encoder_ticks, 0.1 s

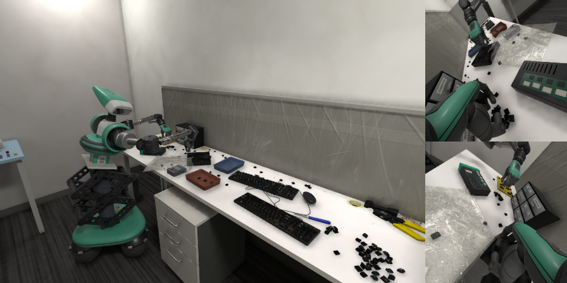R joints 113 73 -92 87 125 -76 -67, 550 -338 82, 1 1 -100, 23 97 1, 3, tips 18 34 107, 18 60 108, 7 44 65, -10 42 58, -22 41 52. L joints 88 37 -60 99 90 -74 -23, 546 30 81, 0 -1 -100, -20 98 -1, 10, tips 18 -29 107, 18 -65 108, 7 -43 74, -10 -40 66, -21 -39 60. Torso joints 108. Base. Camera -235 -1704 702, 57 76 -33, 80 -60 -1
3336,2883,1000,3037,3471,1188,1285,3,18,34,107,18,60,108,7,44,65,-10,42,58,-22,41,52,3045,2475,1362,3178,3074,1207,1786,10,18,-29,107,18,-65,108,7,-43,74,-10,-40,66,-21,-39,60,108,0,0,2048

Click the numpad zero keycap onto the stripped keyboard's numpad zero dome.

3336,2882,1000,3037,3471,1188,1285,0,18,37,105,18,56,106,7,44,65,-10,41,58,-21,41,53,3044,2478,1364,3175,3076,1206,1780,10,18,-29,107,18,-64,108,7,-44,73,-10,-40,65,-21,-39,60,108,0,0,2048
